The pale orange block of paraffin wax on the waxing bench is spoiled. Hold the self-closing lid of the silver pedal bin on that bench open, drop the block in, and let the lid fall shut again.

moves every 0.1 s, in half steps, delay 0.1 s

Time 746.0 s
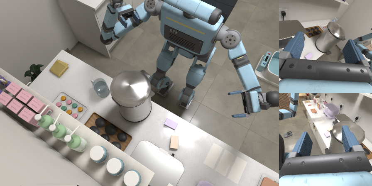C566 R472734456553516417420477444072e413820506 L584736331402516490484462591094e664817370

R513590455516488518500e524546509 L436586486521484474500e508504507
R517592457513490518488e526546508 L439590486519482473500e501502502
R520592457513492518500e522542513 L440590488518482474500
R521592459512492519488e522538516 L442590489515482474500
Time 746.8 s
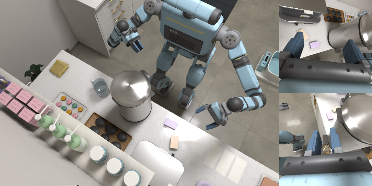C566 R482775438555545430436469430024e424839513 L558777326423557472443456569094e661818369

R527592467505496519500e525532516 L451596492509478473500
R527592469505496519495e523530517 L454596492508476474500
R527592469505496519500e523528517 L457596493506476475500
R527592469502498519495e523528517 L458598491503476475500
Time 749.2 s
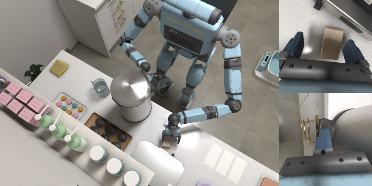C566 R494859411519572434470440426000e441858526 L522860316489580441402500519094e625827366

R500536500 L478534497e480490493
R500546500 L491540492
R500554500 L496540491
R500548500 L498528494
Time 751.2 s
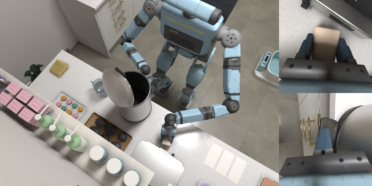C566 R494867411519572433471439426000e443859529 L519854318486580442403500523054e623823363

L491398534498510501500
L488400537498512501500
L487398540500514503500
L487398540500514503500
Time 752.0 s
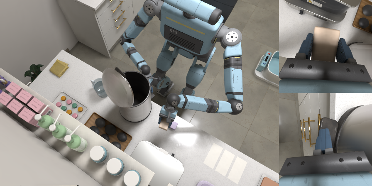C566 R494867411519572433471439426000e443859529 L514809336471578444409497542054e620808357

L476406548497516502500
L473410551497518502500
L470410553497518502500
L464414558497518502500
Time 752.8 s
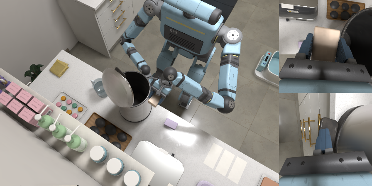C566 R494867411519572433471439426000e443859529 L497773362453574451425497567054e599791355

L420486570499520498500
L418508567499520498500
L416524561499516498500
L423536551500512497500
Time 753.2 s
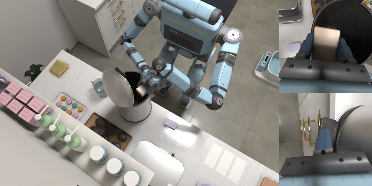C566 R494867411519572433471439426000e443859529 L479774377448574457435499576054e582788360

L433542541502510496500
L446540528502508496500
L457536523500506497500
L472524513502504499500
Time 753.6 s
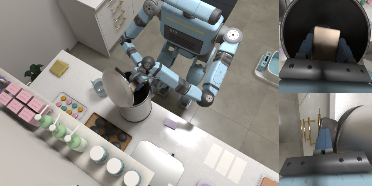C566 R494867411519572433471439426000e443859529 L467782384448576461440500580054e573791365

L489510506
hold
hold
L499500498
hold
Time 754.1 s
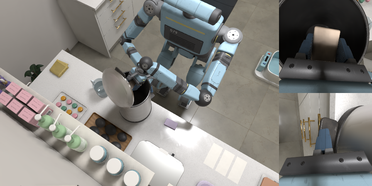C566 R494867411519572433471439426000e443859529 L465783385448576462441500581054e572791365

hold
L499502498
L498502497
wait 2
L500500500500500500522
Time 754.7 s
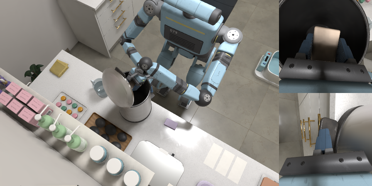C566 R494867411519572433471439426000e443859529 L465784385448576462441500581054e572791365

hold
hold
hold
L499500498500500500505
L513490500
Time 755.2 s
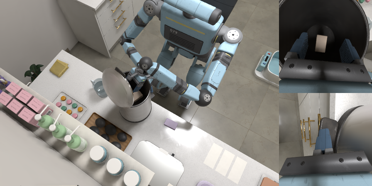C566 R494867411519572433471439426000e443859529 L465783385448576462441500581081e572791365

L534472502500504500508
L557460499
L575458493500504497504
L586468488500502497500
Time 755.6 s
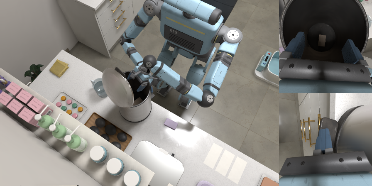C566 R494867411519572433471439427000e443859529 L475777385447576463443500582093e579789361

L588478481502498499500
R500496500 L592488475e586478468
R500476500 L592492475502498499500e594476469
R501454502 L596494477
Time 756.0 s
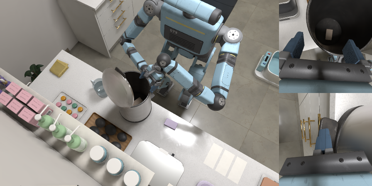C566 R494866411519572434471440426000e442858528 L494772381448577463442500582094e597786355

R502444503500500500518 L597494482
R510444520 L594492484500500500500
R519444548500500500540 L588490486500502500500
R525444569500500500540 L574490492
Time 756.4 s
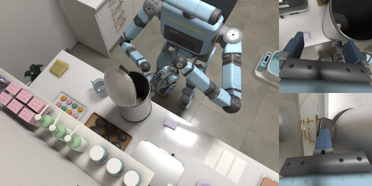C566 R495854414519572434470440426010e440857527 L515770377447576463442500582094e616787352

R530452580500500500540 L556492498500502500500
R527464572500500500540 L533496497
R521474554500500500534 L513498498
R513486533
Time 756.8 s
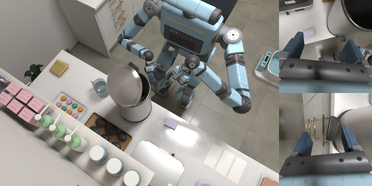C566 R501844430519572433471439426089e439856533 L526768376446576464443499582094e624787352

R505496514
hold
hold
R500500500
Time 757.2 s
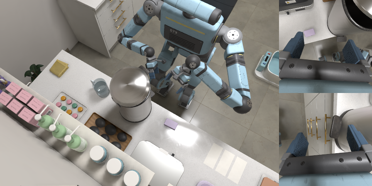C566 R502843433519572433470439426094e439856533 L526768376447576464443500582094e624787352

hold
hold
L501500502
hold
hold
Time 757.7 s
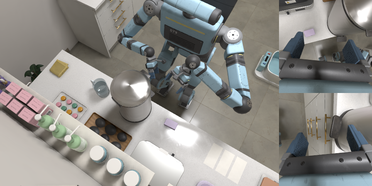C566 R502843433519572433470440426094e439856533 L526768376447576464443500582094e624787352

hold
hold
hold
hold
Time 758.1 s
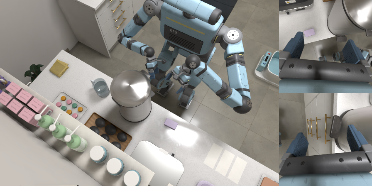C566 R502843433519572433470440426094e439856533 L526768376447576464443500582094e624787352

hold
hold
hold
hold
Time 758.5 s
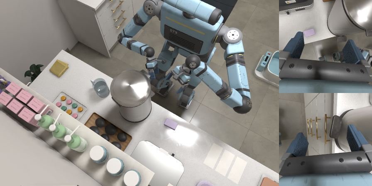C566 R502843433519572433470440426094e439856533 L526768376447576464443500582094e624787352

done
